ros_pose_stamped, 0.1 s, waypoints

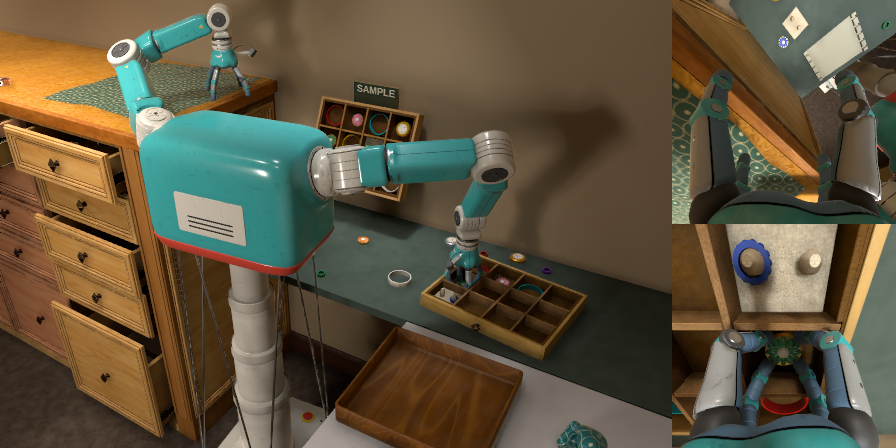R 312 -498 20, -1 0 -100, 86 51 -1, 34, tips 0 -25 123, 24 0 123, 0 23 123, -24 0 123. L 385 289 461, 0 0 -100, 0 -100 0, 126, tips 0 73 123, 73 0 123, 0 -73 123, -73 0 123. Base. Camera -1083 -797 1021, 78 38 -50, 43 -90 -2
right_pose: {position: {x: 0.3118, y: -0.4985, z: 0.0201}, orientation: {x: -0.496, y: -0.868, z: 0.001, w: 0.005}}
right_gripper: {position: 0.0344}
right_thumb: {thumb_x: 0.0000, thumb_y: -0.0245, thumb_z: 0.1226}
right_index: {index_x: 0.0236, index_y: 0.0000, index_z: 0.1230}
right_middle: {middle_x: 0.0000, middle_y: 0.0232, middle_z: 0.1227}
right_ring: {ring_x: -0.0242, ring_y: 0.0000, ring_z: 0.1226}
left_pose: {position: {x: 0.3854, y: 0.2892, z: 0.4611}, orientation: {x: 1.000, y: 0.000, z: -0.001, w: 0.000}}
left_gripper: {position: 0.1261}
left_thumb: {thumb_x: 0.0000, thumb_y: 0.0727, thumb_z: 0.1231}
left_index: {index_x: 0.0728, index_y: 0.0000, index_z: 0.1231}
left_middle: {middle_x: 0.0000, middle_y: -0.0728, middle_z: 0.1231}
left_ring: {ring_x: -0.0728, ring_y: 0.0000, ring_z: 0.1231}
base: {forward: 0.0000, left: 0.0000, turn_left: 0.000}

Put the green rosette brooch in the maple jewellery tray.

right_pose: {position: {x: 0.3114, y: -0.4983, z: 0.0191}, orientation: {x: -0.494, y: -0.869, z: -0.002, w: 0.004}}
right_gripper: {position: 0.0394}
right_thumb: {thumb_x: 0.0000, thumb_y: -0.0265, thumb_z: 0.1226}
right_index: {index_x: 0.0256, index_y: 0.0000, index_z: 0.1230}
right_middle: {middle_x: 0.0000, middle_y: 0.0264, middle_z: 0.1227}
right_ring: {ring_x: -0.0262, ring_y: 0.0000, ring_z: 0.1226}
left_pose: {position: {x: 0.3854, y: 0.2884, z: 0.4612}, orientation: {x: 1.000, y: 0.000, z: 0.000, w: 0.000}}
base: {forward: -0.0001, left: -0.0001, turn_left: 0.001}
